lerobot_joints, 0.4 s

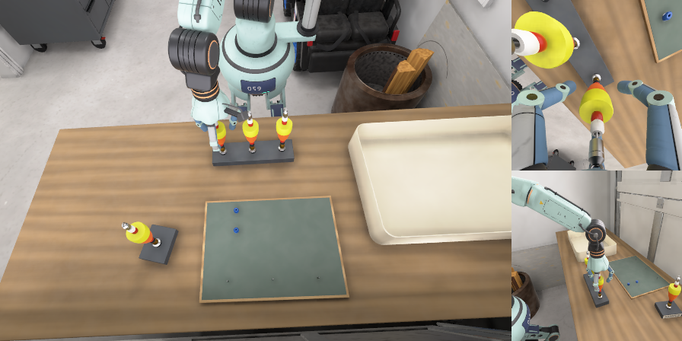R joints 17 12 103 4 55 42, 428 -127 127, 1 0 -100, 49 -87 0, 70, tips 0 -43 146, 37 22 146, -37 22 146. Torso joints 206. Base. Camera 842 -24 689, -46 -1 -89, 5 100 -4
{"j1.pos": 16.6, "j2.pos": 11.8, "j3.pos": 102.9, "j4.pos": 3.8, "j5.pos": 55.1, "j6.pos": 42.3, "grip.pos": 49, "thumb_x.pos": 0.0, "thumb_y.pos": -42.8, "thumb_z.pos": 146.3, "index_x.pos": 36.9, "index_y.pos": 21.6, "index_z.pos": 146.2, "middle_x.pos": -37.1, "middle_y.pos": 21.5, "middle_z.pos": 146.3, "t1.pos": 205.9, "forward.pos": 0.0, "left.pos": 0.0, "turn_left.pos": 0.0}

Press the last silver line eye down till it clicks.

{"j1.pos": 16.5, "j2.pos": 13.5, "j3.pos": 104.4, "j4.pos": 4.0, "j5.pos": 51.9, "j6.pos": 42.1, "grip.pos": 49, "thumb_x.pos": 0.0, "thumb_y.pos": -42.8, "thumb_z.pos": 146.1, "index_x.pos": 36.2, "index_y.pos": 21.2, "index_z.pos": 146.1, "middle_x.pos": -37.7, "middle_y.pos": 21.6, "middle_z.pos": 146.3, "t1.pos": 205.8, "forward.pos": -0.1, "left.pos": 0.0, "turn_left.pos": 0.0}
